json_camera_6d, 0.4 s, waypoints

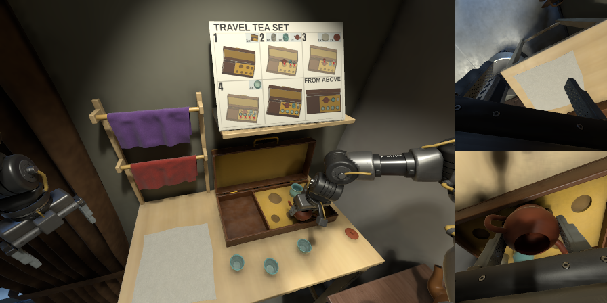R 300 242 687, -3 64 77, -99 7 -11, 74. L -405 217 423, -1 81 58, 45 -52 73, 110. Base. Head -14 35. Camera 683, 0 -81 -58
{"right": {"position": [0.300, 0.242, 0.687], "rotation": [0.125, 0.763, -0.635, -0.992, 0.075, -0.106], "gripper": 0.074}, "left": {"position": [-0.405, 0.217, 0.423], "rotation": [-0.891, -0.268, 0.367, 0.454, -0.516, 0.726], "gripper": 0.110}, "base": [0.000, 0.000, 0.000], "head": [-0.249, 0.619]}

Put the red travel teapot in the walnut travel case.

{"right": {"position": [0.275, 0.231, 0.705], "rotation": [0.569, 0.665, -0.483, -0.807, 0.339, -0.484], "gripper": 0.070}, "left": {"position": [-0.405, 0.217, 0.423], "rotation": [-0.891, -0.268, 0.367, 0.454, -0.516, 0.726], "gripper": 0.110}, "base": [0.000, 0.000, 0.000], "head": [-0.248, 0.618]}
